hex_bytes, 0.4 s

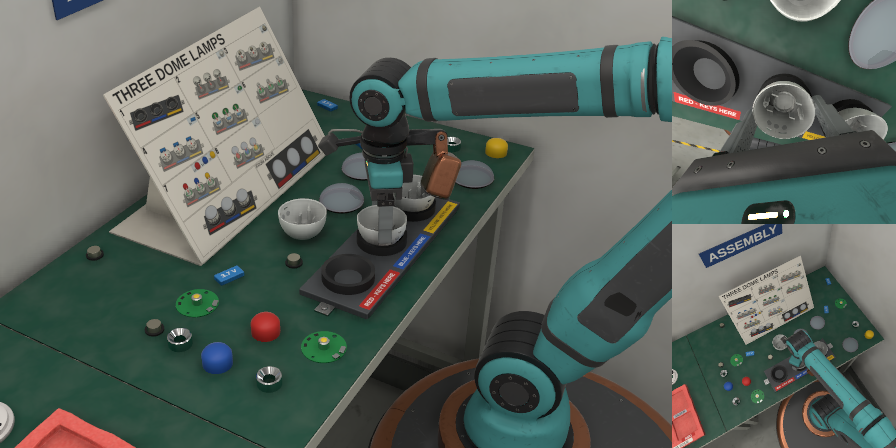R 73 759 1115, 1 100 0, -7 0 100, 77. Camera 1612, 0 57 82, 100 0 0

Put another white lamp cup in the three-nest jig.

7FA8048028008008002A4
